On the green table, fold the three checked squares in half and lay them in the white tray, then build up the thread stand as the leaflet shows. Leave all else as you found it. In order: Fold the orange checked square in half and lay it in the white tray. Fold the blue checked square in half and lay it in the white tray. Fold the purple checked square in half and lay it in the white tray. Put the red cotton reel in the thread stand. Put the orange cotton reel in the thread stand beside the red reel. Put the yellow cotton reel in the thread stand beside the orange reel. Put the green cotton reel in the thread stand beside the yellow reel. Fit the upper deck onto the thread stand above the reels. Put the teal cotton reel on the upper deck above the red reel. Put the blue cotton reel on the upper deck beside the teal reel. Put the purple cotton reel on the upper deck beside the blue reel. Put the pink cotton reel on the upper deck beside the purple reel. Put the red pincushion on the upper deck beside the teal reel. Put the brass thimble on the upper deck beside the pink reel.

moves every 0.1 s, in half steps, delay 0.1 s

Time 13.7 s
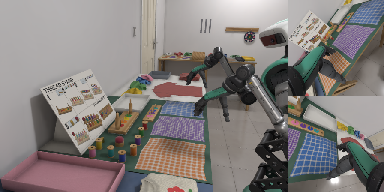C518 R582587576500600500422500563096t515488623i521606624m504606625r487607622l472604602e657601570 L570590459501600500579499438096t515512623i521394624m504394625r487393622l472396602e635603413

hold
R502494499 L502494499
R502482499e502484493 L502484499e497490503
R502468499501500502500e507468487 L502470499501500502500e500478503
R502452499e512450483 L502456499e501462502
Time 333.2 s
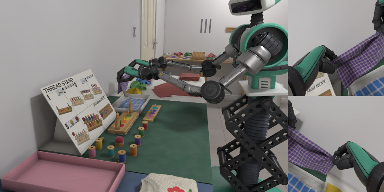C518 R480577621429571504430429509000t516542622i521556625m504555625r488552622l472554609e614573632 L469582571435570529566571476000t516457622i521444625m504444624r488448622l472445609e580576496

R464514509501500517500 L462508508508498516500
R472510507501502514500 L473508504506498513500
R483506504500502510500 L483508504503498507500
R493504501 L491504502501500504500
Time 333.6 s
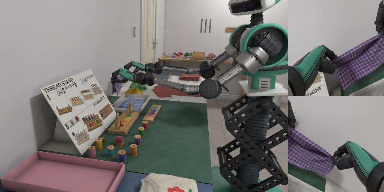C518 R472580623422562505439422508000t516542622i521556625m504555625r488552622l472554609e609574622 L461584573428562532558579479000t516457622i521444625m504444624r488448622l472445609e581575509

hold
hold
hold
hold
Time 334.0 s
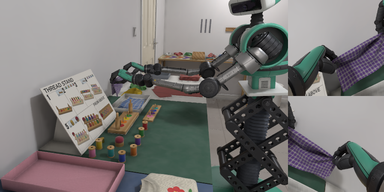C518 R471580623420560505440420509000t516542622i521556625m504555625r488552622l472554609e608574620 L460584574427560532557580479000t516457622i521444625m504444624r488448622l472445609e582574512

hold
hold
L500498500
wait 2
R499502498 L499500498
R499506498 L499504498
R497510500501500502500 L499510498501498502500
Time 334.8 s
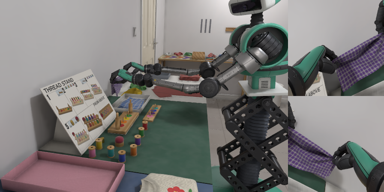C518 R471581623420560505440420509000t516542622i521556625m504555625r488552622l472554609e608574619 L459584574427560532557580479000t516457622i521444625m504444624r488448622l472445609e582574512

R498514501 L499514498
R498518501 L499518498
R500520500501498502500 L497518497
R500524500 L497522497501498502500
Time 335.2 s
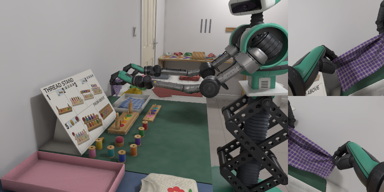C518 R470583623420560505441420508000t516542622i521556625m504555625r488552622l472554609e607574617 L459587574426560532556580480000t516457622i521444625m504444624r488448622l472445609e583574516

R501528502500500503500 L499526498
R504530499 L504530502
R509530498 L509528498
R512526496 L515526496
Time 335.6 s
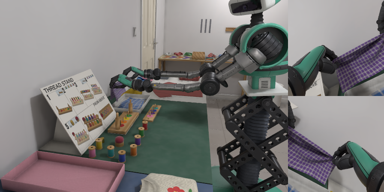C518 R470589623419559505442419508000t516542622i521556625m504555625r488552622l472554609e607575613 L459592574426559532556581481000t516457622i521444625m504444624r488448622l472445609e585572522

R517522496 L518522493
R523520494 L522520495
R528516493 L526514494
R529514492 L529516494
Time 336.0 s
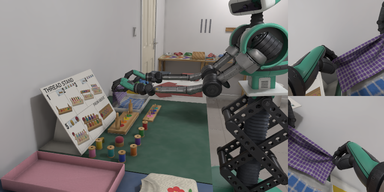C518 R474594622419559505442419508000t516542622i521556625m504555625r488552622l472554609e610578611 L462597573426559532556581481000t516457622i521444625m504444624r488448622l472445609e588575523

R528512493 L531514493
R528512493500500497500 L528514493499502498500
R528512493499500496500 L528512493
R529514492499498496500 L529512494499500496500
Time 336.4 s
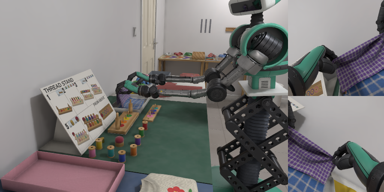C518 R479597621420559505441419508000t516542622i521556625m504555625r488552622l472554609e616583612 L468600571426559532556580481000t516457622i521444625m504444624r488448622l472445609e594581520

R528514493499498496500 L530514496499500496500
R527514496499500493500 L526514494498500494500
R526514494500500490500 L526514494498502491500
R526516491500500490500 L526516494497502490500
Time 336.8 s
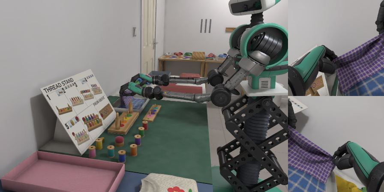C518 R485600620422562505438422508000t516542622i521556625m504555625r488552622l472554609e622586614 L474603570428562531559579480000t516457622i521444625m504444624r488448622l472445609e598585514

R525518493500498490500 L526518494496502488500e495510440
R523518494500498490500 L525518495495500491500e492506449
R523516497498500488500e517498533 L522516495495500491500e492502455
R519514495498500488500e513496528 L520516496497502490500e492500462
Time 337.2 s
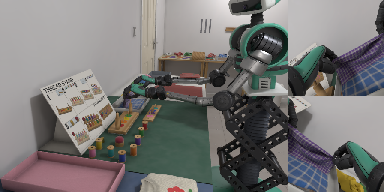C518 R490603618426568504433426508000t516542622i521556625m504555625r488552622l472554609e626587619 L479606569433568530564574477000t516457622i521444625m504444624r488448622l472445609e597588503

R517514496498500488500e509494526 L517514496496502488500e491498466
R515516496498498488500 L516514497496502488500e490496472
R515514496500500490500 L513512497497500490500e491496476
R513512497500500490500 L513512497495500491500
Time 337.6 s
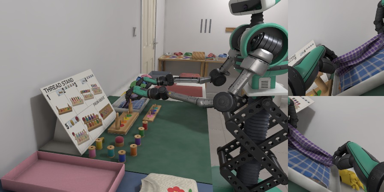C518 R494607617432573503427432509000t516542622i521556625m504555625r488552622l472554609e629586624 L483610568438573528569568475000t516457622i521444625m504444624r488448622l472445609e596587496

R515512496500500490500 L513512497497500493500
R512510498499498493500 L512510498498502494500
R510510497501498494500 L512510498498500494500
R509508498499500496500 L509506498
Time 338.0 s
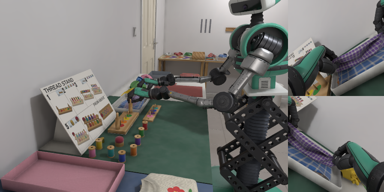C518 R497609617437577503423437509000t516542622i521556625m504555624r488552622l472554609e630586627 L485612567442577526572564474000t516457622i521444625m504444624r488448622l472445609e595587493

R507504497 L507506499497500497500
R504502499
L502500499
hold
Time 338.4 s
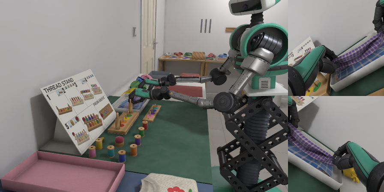C518 R498611616438578503422438509000t516542622i521556625m504555624r488552622l472554609e631586627 L487614567444579525574562473000t516457622i521444625m504444624r488448622l472445609e595587492

hold
hold
R498492501 L498492501501500502500
R496484501501500504500 L497484503503500503500
R494472502501500507500 L494474502503500507500
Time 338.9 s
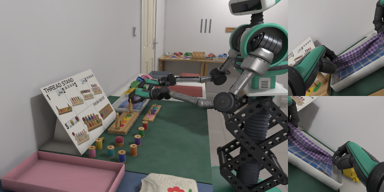C518 R498610616438578503422438509000t516542622i521556625m504555624r488552622l472554609e631586628 L487613567443578526573562473000t516457622i521444625m504444624r488448622l472445609e595587491

R491468502502500509500 L491468502505500509500
R485460504502500512500 L487462503506500511500
R481456502500500513500 L481458505504500512500
R477454506500502513500 L477456506504500512500
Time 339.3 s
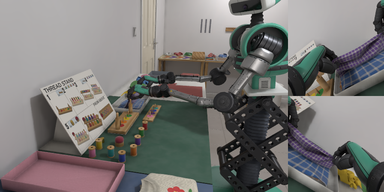C518 R496603617433574503427433508000t516542622i521556625m504555624r488552622l472554609e630586627 L484606568439574528569568475000t516457622i521444625m504444624r488448622l472445609e595587492

R474456506502502512500 L474458506504500512500
R469458507502500512500 L472460507504500512500
R468460508502500512500 L469460507504498512500
R466462509500500513500 L465462508504498512500
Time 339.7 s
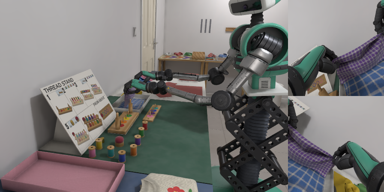C518 R490594618427568504432427508000t516542622i521556625m504555624r488552622l472554609e626585625 L479598569433568530564574477000t516457622i521444625m504444624r488448622l472445609e593586496

R465468508502500512500 L464466509504500512500
R462468510502500512500 L461468509505500509500
R459468510502502509500 L459468507503500507500
R458472511501502507500 L455470508503498507500
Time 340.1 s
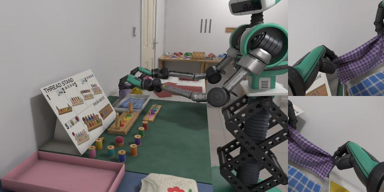C518 R482588620422562505438422507000t516542622i521556625m504555624r488552622l472554609e620582622 L471591571428562532559578479000t516457622i521444625m504444624r488448622l472445609e590583503

R459478510501500507500 L455478508503498507500e477472547
R462492510499500506500 L459490510e480470552
R469502510 L463500505500500503500e487468557
R475506505 L473506504
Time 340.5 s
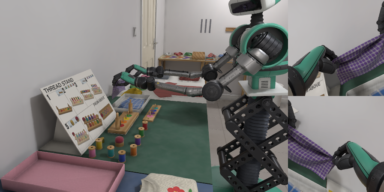C518 R474584622420559505441419508000t516542622i521556625m504555624r488552622l472554609e612578618 L462588573426559533556581481000t516457622i521444625m504444624r488448622l472445609e586578512

R484508505 L483510504
L493506503
R498502501
hold
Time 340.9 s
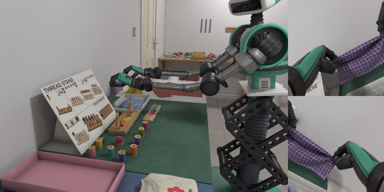C518 R471586623420559505441419508000t516542622i521556625m504555624r488552622l472554609e608575616 L459589574426558533555581481000t516457622i521444625m504444624r488448622l472445609e584572521

hold
hold
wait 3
L500500500
R502502499 L500504500
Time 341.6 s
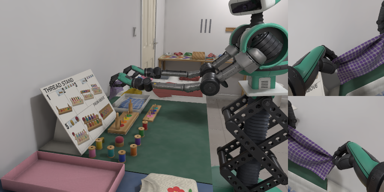C518 R471586623419559505441419508000t516542622i521556625m504555624r488552622l472554609e608575616 L459589574426558533555581481000t516457622i521444625m504444624r488448622l472445609e585572521

R502506499 L500506500
R502512499 L499510498
R503514500 L499512498500498500500
R504518499 L499516498
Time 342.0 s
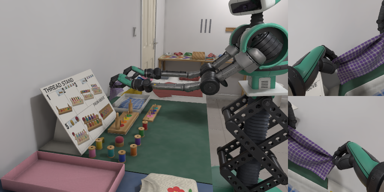C518 R471587623419559505441419508000t516542622i521556625m504555624r488552622l472554609e608575615 L459591574426558533555581481000t516457622i521444625m504444624r488448622l472445609e585572523

R507518499 L502518499e498496501
R513520497 L504520499499500498500e502504496
R516520495 L510522497e507510497
R521520494 L516518497
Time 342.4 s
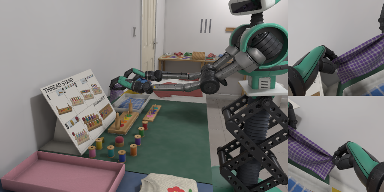C518 R473591622420559505441419508000t516542622i521556625m504555624r488552622l472554609e609577613 L459595574426559532556581481000t516457622i521444625m504444624r488448622l472445609e585571524

R523514494 L519516495
R525516495 L521516494
R523516494 L520514496
R523514494 L520514496499500498500
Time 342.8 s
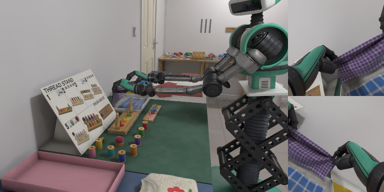C518 R477595621420559505441419508000t516542622i521556625m504555624r488552622l472554609e614581612 L463598573426559532556581481000t516457622i521444625m504444624r488448622l472445609e588574523

R525514493499500498500 L523516497
R525514493 L522514495
R525514493500500497500 L522514495500500497500
R522514495501500494500 L519514495499500496500
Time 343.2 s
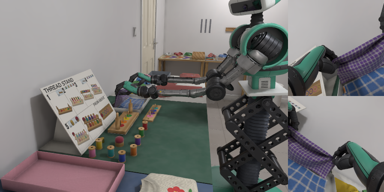C518 R482598620420560505441420508000t516542622i521556625m504555624r488552622l472554609e618584612 L467601572426560532557580480000t516457622i521444625m504444624r488448622l472445609e592579522

R522518495499500493500 L519516495497502493500
R519518495498500491500 L519516498495502491500
R521520494500498490500 L520518496497500490500
R519518495500498490500 L519518498498500491500e496512454
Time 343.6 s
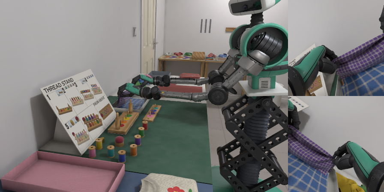C518 R486602619423564505436423509000t516542622i521556625m504555624r488552622l472554609e623586614 L471605571430565530561576478000t516457622i521444625m504444624r488448622l472445609e594583515

R520518496500500490500 L519518498497502493500
R519520495500500490500 L517518496495502491500
R519518495500500490500 L517520496497502490500
R519518495500498490500 L517520496497500490500
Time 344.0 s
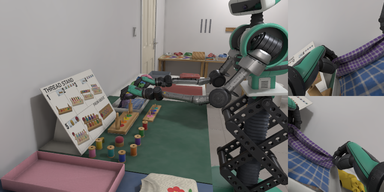C518 R491606618428569504431428508000t516542622i521556625m504555624r488552622l472554609e626587618 L475609570434569529565572476000t516457622i521444625m504444624r488448622l472445609e593585505

R519518495498500488500e511496527 L519518498497500490500
R517518496498500491500 L516516497495500491500
R516516497498500491500 L513514497497502493500
R513514497499498493500 L512512496498502494500
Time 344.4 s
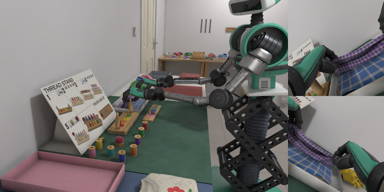C518 R494610617432574504427432509000t516542622i521556625m504555624r488552622l472554609e629587622 L478612569439574527570567475000t516457622i521444625m504445624r488448622l472445609e592585500

R510510497501498494500 L512510498498500494500
R507506497499500496500 L509506498499500496500
R507506499 L507504499
hold
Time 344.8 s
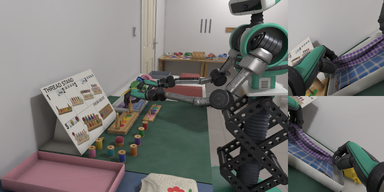C518 R496612617435576503424435509000t516542622i521556625m504555624r488552622l472554609e630587624 L480614569441576527572564474000t516457622i521444625m504445624r488448622l472445609e592585497

hold
hold
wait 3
R502500499
R503502497502500499500 L504500499499500498500
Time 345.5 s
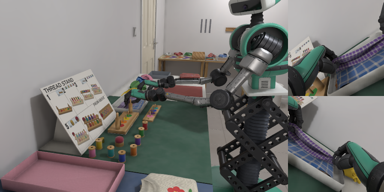C518 R497612617436576503424436509000t516542622i521556625m504555624r488552622l472554609e630587624 L481615569441576527572564474000t516457622i521444625m504445624r488448622l472445609e592585497

R506504498 L509502498
R506504498500500497500 L513504497499500498500
R509504498 L513506497
R509504498 L513506497499500498500
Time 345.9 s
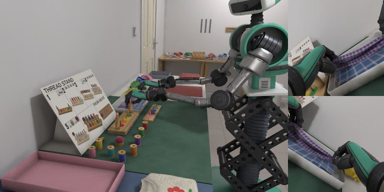C518 R498613616437577503423437509000t516542622i521556625m504555624r488552622l472554609e631587624 L482615568442577526572564473000t516457622i521444625m504445624r488448622l472445609e593586496

R509506498 L512504498
R504504499499500498500
L503500500
hold
